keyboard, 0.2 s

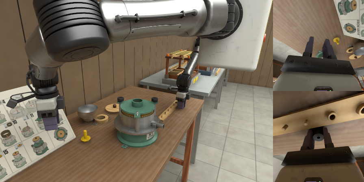R 300 489 1084, -1 100 0, 55 0 83, 29. L -287 316 546, 0 100 0, -24 0 97, 30. Base. Camera 505, 0 34 94, 100 -1 0

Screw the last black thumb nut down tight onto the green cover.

R> r18 x29
